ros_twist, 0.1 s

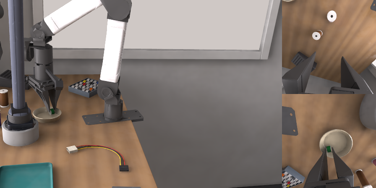R 118 -107 831, 2 -1 -100, -32 95 -1, 18. L 259 88 921, 2 -1 -100, -4 100 -1, 75. Camera -983 59 1367, 84 -37 -40, -37 -93 7

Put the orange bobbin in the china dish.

right_twist: {linear: {x: 0.013, y: -0.008, z: 0.076}, angular: {x: 0.04, y: -0.04, z: -0.06}}
right_gripper: {position: 0.018}
left_twist: {linear: {x: 0.000, y: 0.000, z: 0.000}, angular: {x: 0.00, y: 0.00, z: 0.00}}
left_gripper: {position: 0.075}
